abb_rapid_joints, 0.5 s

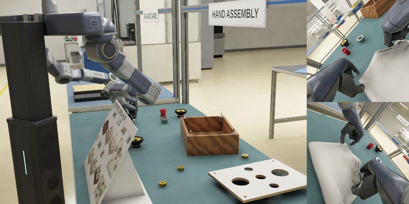R joints 18 46 -93 82 9 -79 88, 491 -21 847, 0 1 -100, 97 -23 0, 18, tips 15 24 124, 15 70 125, 7 43 74, -10 40 66, -22 39 60. L joints 8 59 -64 26 88 -52 -65, 643 59 848, 0 0 -100, -43 90 0, 18, tips 15 -24 124, 15 -70 126, 6 -44 74, -10 -41 66, -22 -40 58. Torso joints 671. Base. Camera -1011 -1096 1412, 83 50 -24, 51 -86 -4
T_ROB_R: MoveAbsJ [17.8,45.6,-93.0,82.0,8.7,-78.5,88.1], vmax, fine, tool0;
T_ROB_R: g_MoveTo 17.6;
T_ROB_R: Set_thumb [14.7,24.1,124.1];
T_ROB_R: Set_index [14.6,70.0,125.5];
T_ROB_R: Set_middle [6.6,43.4,74.1];
T_ROB_R: Set_ring [-10.2,40.2,66.4];
T_ROB_R: Set_little [-21.5,38.9,59.7];
T_ROB_L: MoveAbsJ [8.3,59.5,-63.6,26.2,88.5,-52.0,-65.2], vmax, fine, tool0;
T_ROB_L: g_MoveTo 17.8;
T_ROB_L: Set_thumb [15.0,-24.0,124.3];
T_ROB_L: Set_index [15.0,-70.0,125.7];
T_ROB_L: Set_middle [6.4,-43.5,74.3];
T_ROB_L: Set_ring [-10.0,-41.0,65.6];
T_ROB_L: Set_little [-21.7,-39.9,58.4];
Set_torso [670.8];
Set_base [0.0,0.0,0.0];

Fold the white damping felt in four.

T_ROB_R: MoveAbsJ [21.4,45.7,-93.8,82.8,9.0,-76.9,86.0], vmax, fine, tool0;
T_ROB_R: g_MoveTo 17.3;
T_ROB_R: Set_thumb [14.9,24.2,124.2];
T_ROB_R: Set_index [14.6,69.5,125.1];
T_ROB_R: Set_middle [6.5,43.7,73.9];
T_ROB_R: Set_ring [-10.4,40.2,66.1];
T_ROB_R: Set_little [-21.0,39.0,59.1];
T_ROB_L: MoveAbsJ [4.9,61.2,-61.7,20.6,90.1,-52.3,-68.0], vmax, fine, tool0;
T_ROB_L: g_MoveTo 17.4;
T_ROB_L: Set_thumb [15.3,-23.9,124.1];
T_ROB_L: Set_index [15.0,-69.0,125.7];
T_ROB_L: Set_middle [6.3,-43.6,74.5];
T_ROB_L: Set_ring [-10.0,-41.1,66.0];
T_ROB_L: Set_little [-20.7,-38.9,59.6];
